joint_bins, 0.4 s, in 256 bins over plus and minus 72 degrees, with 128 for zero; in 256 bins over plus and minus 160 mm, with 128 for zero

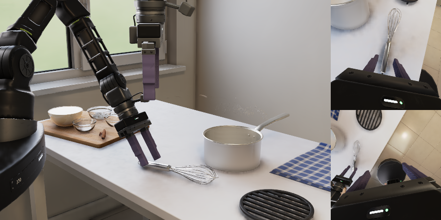R joints -46 26 -16 88 -10 77 35, 462 8 324, 0 0 -100, 0 -100 0, 110. L joints 75 27 37 133 29 5 -110, 428 315 33, 46 -30 -84, -54 -84 0, 51. Torso joints 544. Camera 540 -910 525, -5 96 -26, 100 5 -1

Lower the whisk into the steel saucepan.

128 128 128 128 128 128 128 255 129 132 128 127 127 126 127 103 128
